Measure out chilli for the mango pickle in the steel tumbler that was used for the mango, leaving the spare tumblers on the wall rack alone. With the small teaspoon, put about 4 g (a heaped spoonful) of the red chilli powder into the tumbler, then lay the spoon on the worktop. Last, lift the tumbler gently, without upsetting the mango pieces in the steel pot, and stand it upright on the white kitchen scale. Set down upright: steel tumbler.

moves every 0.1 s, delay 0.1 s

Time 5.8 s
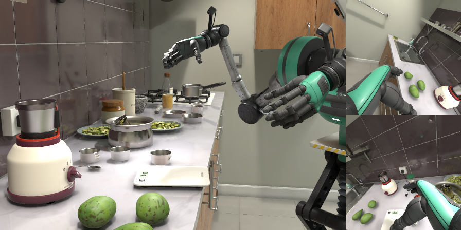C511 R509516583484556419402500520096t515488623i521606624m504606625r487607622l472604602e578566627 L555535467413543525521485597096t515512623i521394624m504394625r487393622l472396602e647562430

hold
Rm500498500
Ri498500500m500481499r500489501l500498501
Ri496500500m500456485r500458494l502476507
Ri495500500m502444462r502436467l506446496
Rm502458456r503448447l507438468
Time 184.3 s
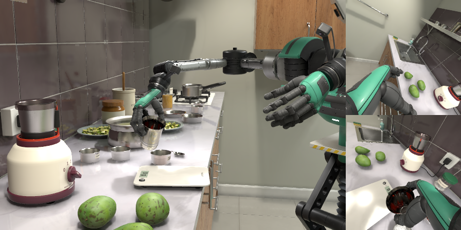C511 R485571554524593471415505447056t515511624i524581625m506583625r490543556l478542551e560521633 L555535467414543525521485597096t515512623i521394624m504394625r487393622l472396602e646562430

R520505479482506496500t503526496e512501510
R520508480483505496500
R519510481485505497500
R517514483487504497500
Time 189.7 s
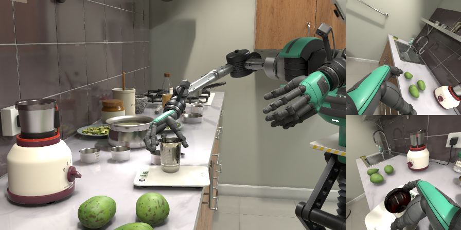C511 R497578541531569434409501459092t515493624i523600625m506601626r490540566l479540559e565523637 L555535467413543525521485597096t515512623i521394624m504394625r487393622l472396602e646563430

R491476519
R493480515
R496489508
hold
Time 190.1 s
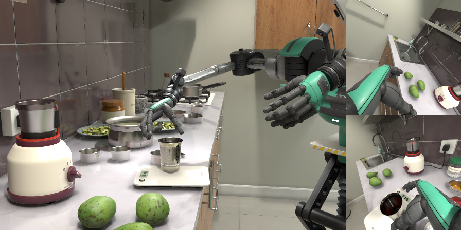C511 R494569549531569434409501459092t515493624i523600625m506601626r490540566l479539560e569522639 L555535467413543525521485597096t515512623i521394624m504394625r487393622l472396602e646563430

hold
R500500500
hold
Rm500499500
Rt500499500i498502500m499483498
Rt500497499i495504499m498458484
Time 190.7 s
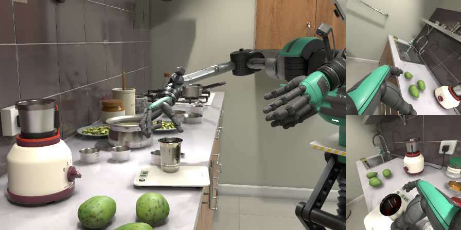C511 R494569549531569434409501459092t515493624i523601625m506600626r490540566l479539560e569522639 L555535467413543525521485597096t515512623i521394624m504394625r487393622l472396602e646563430

Rt500496499i493504499m499448461
Rt500496499i494502499m501463454
Rm502484466
hold
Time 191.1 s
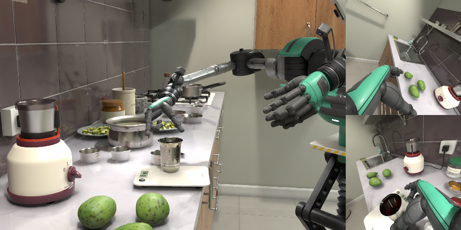C511 R494569549531569434409501459071t515489623i516605624m506545583r490540566l479539560e569522639 L555535467413543525521485597096t515512623i521394624m504394625r487393622l472396602e646563430

Rm500499495
hold
R500500503501499501500t500505501i499495501
R500502509503498502500t500510501i499489501
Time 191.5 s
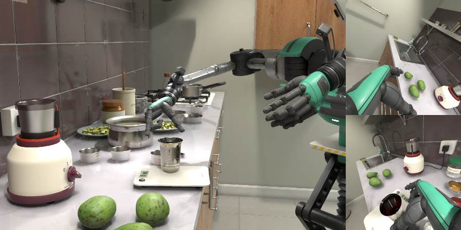C511 R494569549531569434409501458071t515488623i515605624m506544574r490540566l479539560e569522639 L555535467413543525521485597096t515512623i521394624m504394625r487393622l472396602e646563430

R499504516506496504500t500512501i500488501
R498506523508493507500t500511499i500487495
R497508528510491509500t500511494i500487488
R496509532511490510500t500512487i501487483
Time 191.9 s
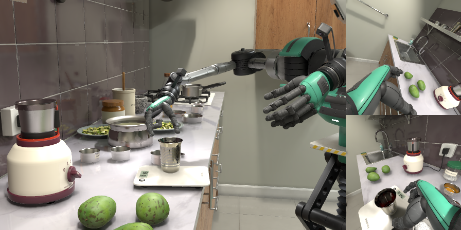C511 R493571556530576443412498452048t515502624i515588623m506544574r490540566l479539560e570522640 L555535467413543525521485597096t515512623i521394624m504394625r487393622l472396602e646563430

R497510534512489511500t501511484i502490487
R497510535512489511500t501509488i502490494
R497510535512489511500t501511494i501490499
R498510534512489510500t501510498i500495500
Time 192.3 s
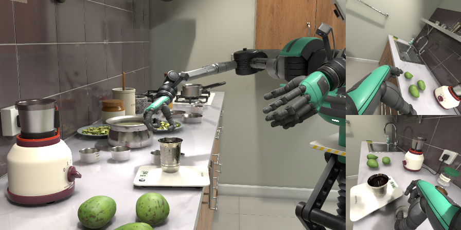C511 R491576570524588460421494439027t516516608i517573608m506544574r490540566l479539560e572522641 L555535467413543525521485597096t515512623i521394624m504394625r487393622l472396602e646563430

R498511534513490510500t501510499i500495500
R498511534513490511500t500500499i501498499
R497511535512489511500t500504497i502491496m500500497r500500498l500500498e507502503
R498511534512489511500t500498500i500498500m501500500r499500500l500501500e507504503
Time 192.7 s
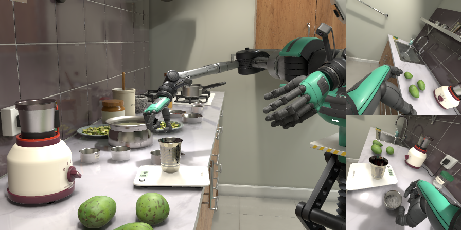C511 R490581585514597478431494427015t517525606i517567607m506544574r490540566l479539560e575521642 L555535467413543525521485597096t515512623i521394624m504394625r487393622l472396602e646563430

R498515533512490510500t500502500m500500501r500500501l500500501
R498519531511491510500i499500501r500500501l500500501
R499524528510491509500t501508498i502492497m500500498r500500498l500500498
R499527524509492508500t500501500i500501500m500501500r500500499l500500499
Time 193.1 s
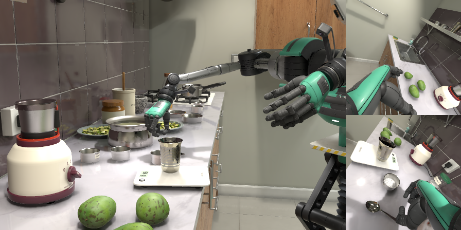C511 R488588598501600495443496418012t517527606i518565607m506543574r490540566l479539560e577522643 L555535467413543525521485597096t515512623i521394624m504394625r487393622l472396602e646563430

R499526520507494506500t500501501m500500501r500500501
R499521514505496504500t500498501i499505502r500500501l500500501
R499514509504497503500
hold
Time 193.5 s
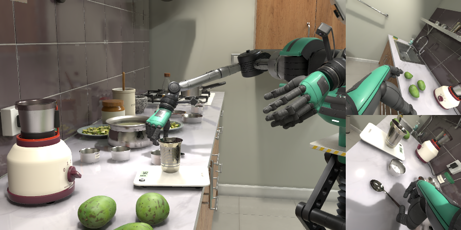C511 R487597606493600503450500414011t517529606i518566608m506543575r490540566l478539559e577523643 L555535467413543525521485597096t515512623i521394624m504394625r487393622l472396602e646563430

hold
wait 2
R500500500
R500502500
R500504500
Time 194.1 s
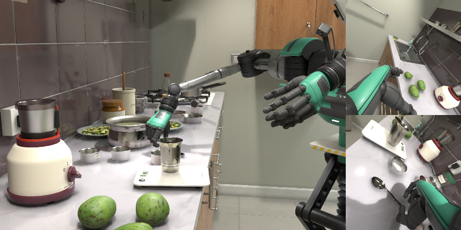C511 R487598607492600505451500413011t517528606i518566608m506543575r490540566l478539559e577523643 L555535467413543525521485597096t515512623i521394624m504394625r487393622l472396602e646563430

R500506499
R500506499499501500500
R500506499
R500505499
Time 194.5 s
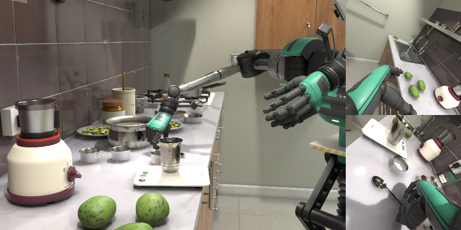C511 R487601606493600504450500413011t517528606i518566608m506543575r490540566l478539559e577524643 L555535467413543525521485597096t515512623i521394624m504394625r487393622l472396602e646563430

R500506499
R501506500
R500506500
R500505500
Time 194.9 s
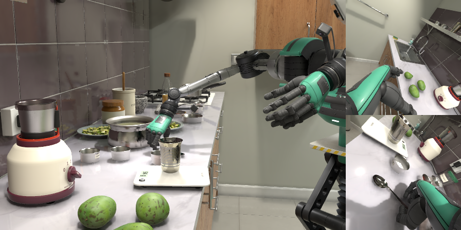C511 R487603606493600504450500414011t517528606i518566608m506543575r490540566l478539559e576524643 L555535467413543525521485597096t515512623i521394624m504394625r487393622l472396602e646563430

R500506500
R501506500
R500499500
hold
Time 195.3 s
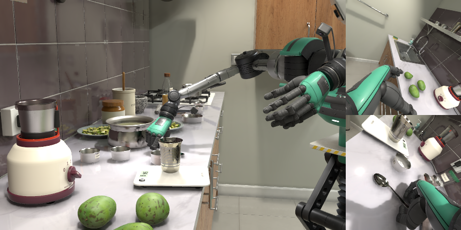C511 R487605606492600504450499414010t517528606i518565607m506543575r490540566l478539559e575524642 L555535467413543525521485597096t515512623i521394624m504394625r487393622l472396602e646563430

R500499500i499501501
hold
hold
hold
Rt500501500i500499500
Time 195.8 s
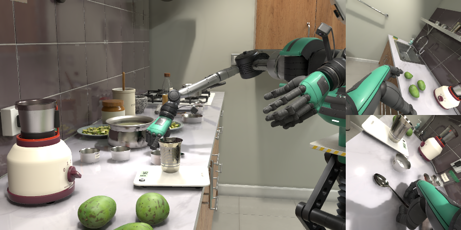C511 R487605606492600504450499414011t517528606i517566608m506543575r490540566l478539559e575524642 L555535467413543525521485597096t515512623i521394624m504394625r487393622l472396602e646563430

Rt500505500i501495500
hold
Ri500495500
Ri500495500
Rt500501500i500495500
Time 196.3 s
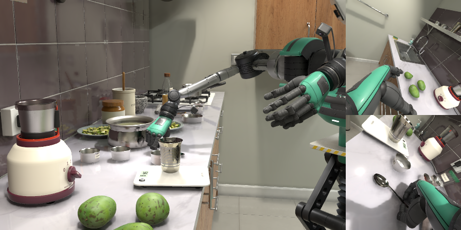C511 R487605606493600504450500414004t517533606i518561608m506543575r490540566l478539559e575524642 L555535467413543525521485597096t515512623i521394624m504394625r487393622l472396602e646563430

Rt500502500i501495500
Rt500503500i501495500
Rt500503500i501495500
Rt500501500i500498500
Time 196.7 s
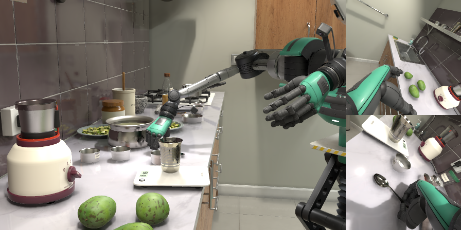C511 R487604606493600504450499414000t517535606i519555608m506543575r490540566l478539559e575524642 L555535467413543525521485597096t515512623i521394624m504394625r487393622l472396602e646563430

Rt500501498i500498498m500500499
R501502500t500503497i500497497m500500497r500500497l501500497
Rt501503498
Rt501505499i501496499m500500497r500500497
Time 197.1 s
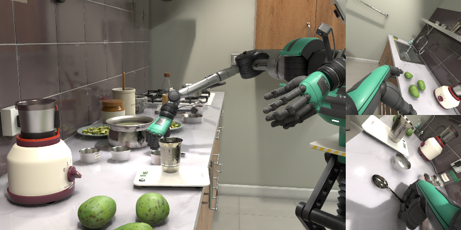C511 R487605606493600504450500414000t517535606i519554607m506543574r490540565l478539559e575524642 L555535467413543525521485597096t515512623i521394624m504394625r487393622l472396602e646563430

Rt501504498m500500497r500500497l501501498
Rm500500497l500501498
R500501500m500500497r500500497l500500498
Rm500500497r500501497l500500498
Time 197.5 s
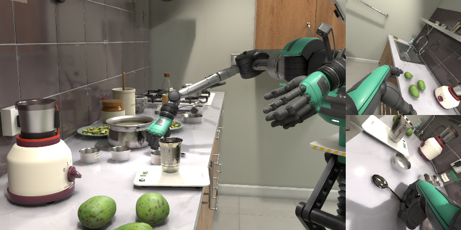C511 R487605606492600504450499414000t518535606i519554608m506543569r490540561l479540555e575524642 L555535467413543525521485597096t515512623i521394624m504394625r487393622l472396602e646563430

hold
Rm500500497l500501498
R500497500t500505498m500501498r500501499l500501499
R500490500m500501500r500501500l500501500
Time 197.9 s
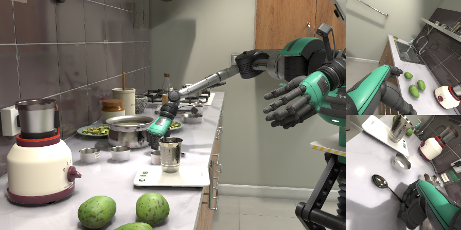C511 R487605606493600504450499414000t518535606i519554608m506544566r490541559l479540553e575524642 L555535467413543525521485597096t515512623i521394624m504394625r487393622l472396602e646563430

R500484501r500501501l500500501
R500486501m500500502l501499502
R500495500r500500501
R500508499t500505498i500495497
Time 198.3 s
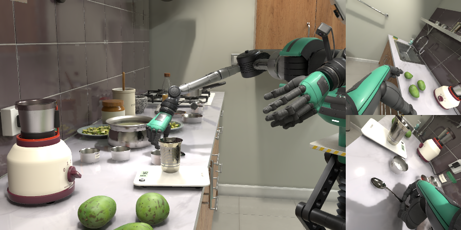C511 R487600606493600504450500414000t518536606i519554608m506544566r490542559l478541554e577523643 L555535467413543525521485597096t515512623i521394624m504394625r487393622l472396602e646563430

R500515500
R500512500t500506497i501493496m500500499r499500499l500501499
hold
Rt500505498i501494497m500500498
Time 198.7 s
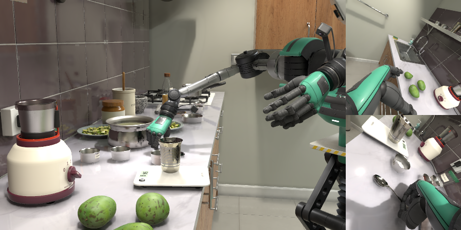C511 R487604606493600504450500414000t518536606i519554608m506544567r490542559l479541554e575524642 L555535467414543525521485597096t515512623i521394624m504394625r487393622l472396602e646563430

hold
hold
Rt500507497i501493496r500501499l500500499
Ri502492495m500500499r500501498
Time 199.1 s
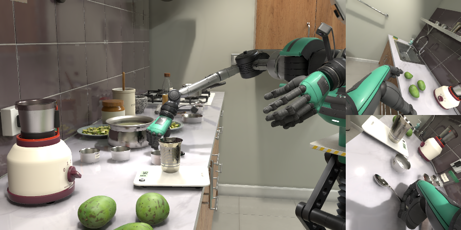C511 R487604606493600504450499414000t518536606i519554609m506544565r490542559l478541553e575524642 L555535467413543525521485597096t515512623i521394624m504394625r487393622l472396602e646563430

Rt501508496i502491494l500500498
R500501500
Rt500508496m500501499r500501499l500501499
hold
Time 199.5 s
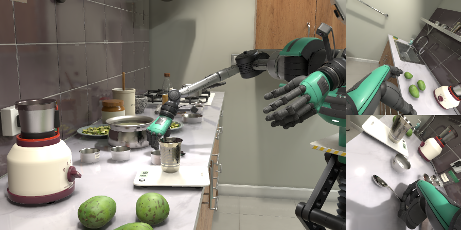C511 R487604606493600504450499414000t518536606i519554609m506544564r490542557l478541552e575524642 L555535467413543525521485597096t515512623i521394624m504394625r487393622l472396602e646563430

hold
R500500500
R500499500
R500498500
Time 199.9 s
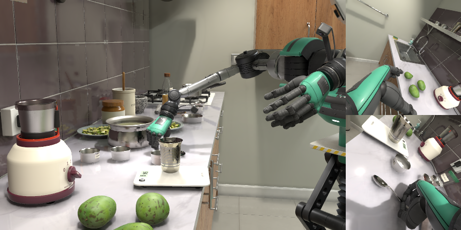C511 R487604606493600504450500414000t518536606i519554609m506545564r490543557l478542551e575524642 L555535467413543525521485597096t515512623i521394624m504394625r487393622l472396602e646563430

R500496500
R500495500
R500493500t501506498i501493496m500500499r500500499
R501485499
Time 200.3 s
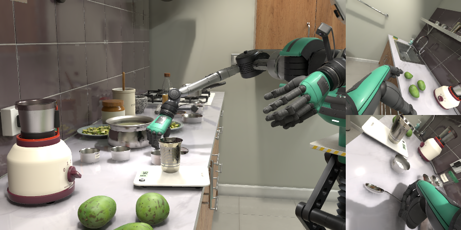C511 R487603606493600504450500414000t517538605i520551607m506545564r490543557l478542551e576524643 L555535467413543525521485597096t515512623i521394624m504394625r487393622l472396602e646563430

R502478499t501507497
R502475498i501493496
R501479499
R500487499
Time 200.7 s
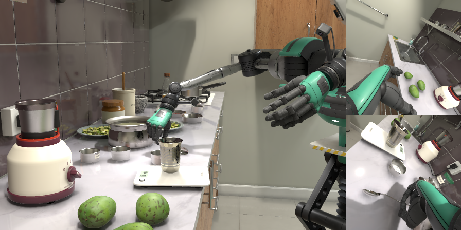C511 R488596606492600504450500414000t517538606i520551607m506545563r490543556l478542551e578522644 L555535467413543525521485597096t515512623i521394624m504394625r487393622l472396602e646563430

Rt502509495
hold
hold
hold
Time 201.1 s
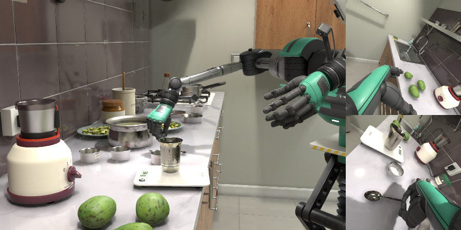C511 R488592605493600504450500414000t517539606i520549607m506545563r490543556l478542551e579522644 L555535467413543525521485597096t515512623i521394624m504394625r487393622l472396602e646563430

Rt501508497
hold
hold
Ri501495497
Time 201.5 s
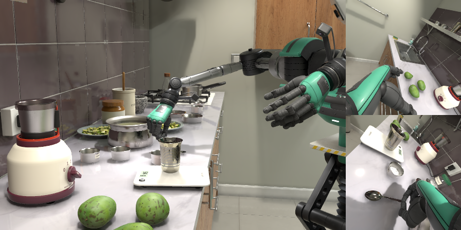C511 R488592605493600504450500414000t517540606i520550607m506545563r490543556l478542551e579522644 L555535467413543525521485597096t515512623i521394624m504394625r487393622l472396602e646563430

Rt501501503i499503507m500500505
Rt500483516i497523518m499497526r500499502
Rt494462518i499542519m498521554r500500503l500500501
Rt499452512i504545510m497554556r500499505l501498505
Rt499464502i504532499m500556535r500498507l501497507
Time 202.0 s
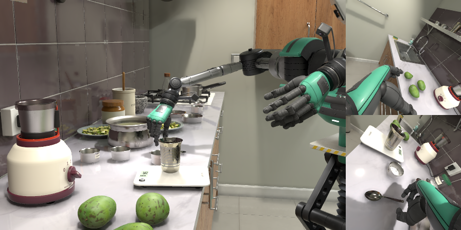C511 R488592605493600504450500414035t514516624i517582628m505549604r490543558l478542552e579522644 L555535467413543525521485597096t515512623i521394624m504394625r487393622l472396602e646563430

Ri505517496m502537510r500498506l501499504
Rt500493499m502519500r500499504l500500502
Rr500500502l500500502
hold
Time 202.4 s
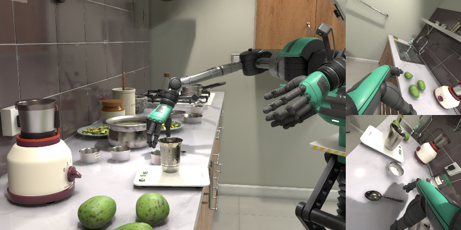C511 R488592605493600504450500414096t515489623i523602625m506602626r490540565l478540557e579522644 L555535467413543525521485597096t515512623i521394624m504394625r487393622l472396602e646563430

Rt500508502i501499500m500497500r500500501
Rt500514502i501494500m500490500
Rt500517501i501491500m500489500
Rm500489500
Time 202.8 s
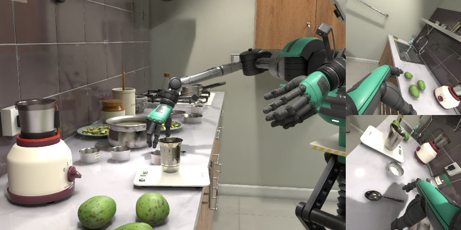C511 R488592605493600504450500414085t515498625i523597627m506599626r490540566l478539559e579522644 L555535467413543525521485597096t515512623i521394624m504394625r487393622l472396602e646563430

Rt500510500i500492499m500488500
Rt500511500i500490500m500488500
Rt500514500i500489500m500488500
Rt500511500i500489500m500488500
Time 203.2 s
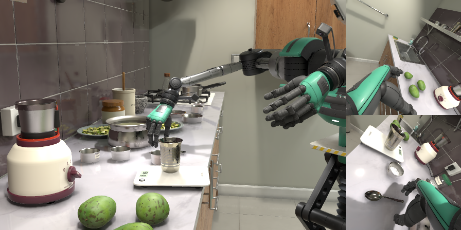C511 R488592605493600504450500414053t515514625i524584626m506582626r490541566l478539559e579522644 L555535467413543525521485597096t515512623i521394624m504394625r487393622l472396602e646563430

Rt500509500i500489500m500488500
Rt500502500i500489500m500494500
Rt500502500i500494500m500495500
Rt500499500i500499500m500499500
